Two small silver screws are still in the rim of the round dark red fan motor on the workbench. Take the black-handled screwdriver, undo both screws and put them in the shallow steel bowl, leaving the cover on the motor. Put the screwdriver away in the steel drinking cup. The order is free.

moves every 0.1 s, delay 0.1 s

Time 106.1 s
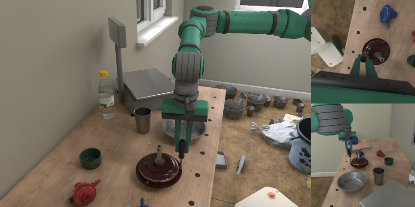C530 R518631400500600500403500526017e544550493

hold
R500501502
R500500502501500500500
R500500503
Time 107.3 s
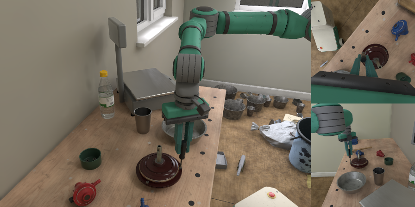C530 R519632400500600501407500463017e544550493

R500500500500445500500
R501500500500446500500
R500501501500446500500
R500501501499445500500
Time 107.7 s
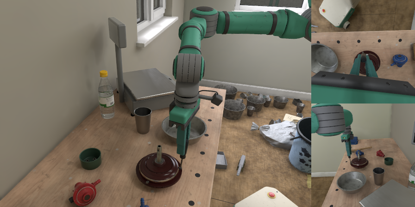C530 R519632400500600501462501408017e544550493

R500501501499445500500
R500501501499445500500
R499501500500445500500
R499501500499445500500
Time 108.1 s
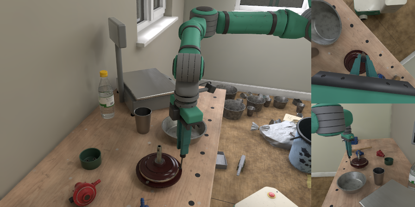C530 R519632401500600500541500409017e544550494

R499501500499449501500
R499501500499468501500
hold
R499501500499498500500
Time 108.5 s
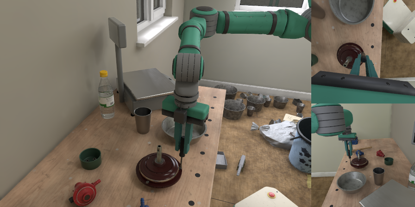C530 R519632401500600501589500454017e544550494

hold
hold
R500498500500504501500
R500495500500510501500
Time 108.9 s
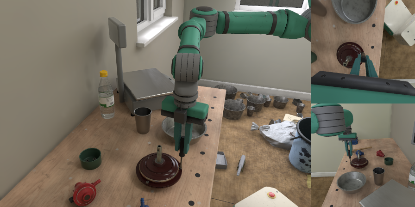C530 R519632401501600500590499456017e544550494

R501495500500526501500e500501502
R501498500500543500500
R501500500500552500500
R500499499500554500500
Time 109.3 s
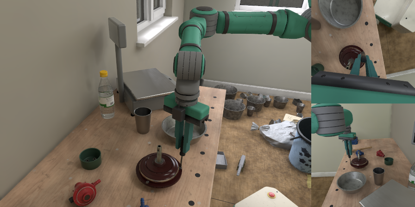C530 R519630401500600500568500427017e544550494

R501499499500554500500
R501500499500554500500
R500500499500554500500
R500500499500554500500
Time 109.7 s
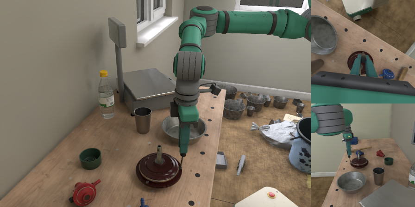C530 R519630401500600500495500400017e544550494

R500499499500554500500
R500499498500553500500
R499499498500553500500
R499500499500554500500e500502500
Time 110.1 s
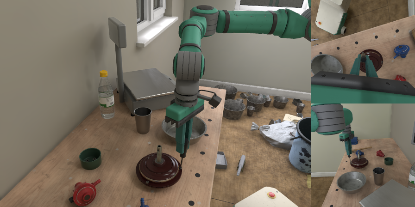C530 R519630400500600500426500433017e544549493

R499500500500554501500e500502500
R499500500500554501500
R498500499500554500500
R498502500500550500500
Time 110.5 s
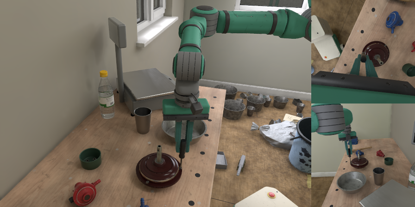C530 R518630400500600500400500506017e544549493

R499502501500532500500
R500501501
R500500501500502500500
R500500502
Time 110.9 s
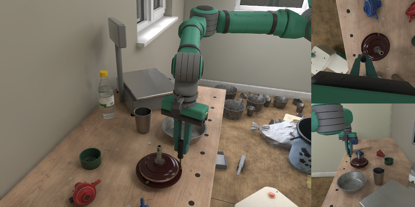C530 R518631400500600500415500552017e544549493

hold
R500501502500496500500
R501501500500477500500
R501501499500457500500
